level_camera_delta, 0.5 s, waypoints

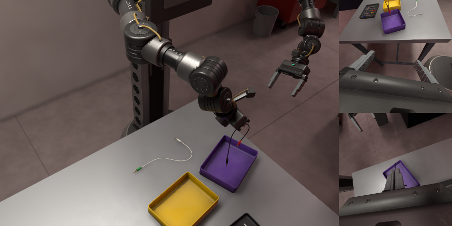R 259 744 698, 55 77 32, 50 0 -86, 2. L 495 846 984, -52 61 -61, -54 32 78, 110. Base. Camera 995, 2 71 70, 100 -3 0

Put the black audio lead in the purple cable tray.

R500522500500500500502 L500500500 B500500500
